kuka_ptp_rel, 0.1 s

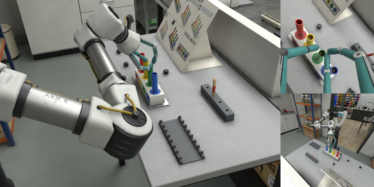R joints 55 36 -65 123 30 -88 157, 640 -69 143, 64 12 -76, 12 -99 -5, 16, tips 0 -29 200, 6 3 199, -6 3 200. Torso joints 426. Base. Camera 41 -855 679, 47 68 -56, 80 -60 -6

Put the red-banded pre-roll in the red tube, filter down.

PTP_REL {A1 0.11, A2 1.72, A3 0.36, A4 -0.93, A5 0.24, A6 1.45, A7 -0.61}
GRIP(15.4)
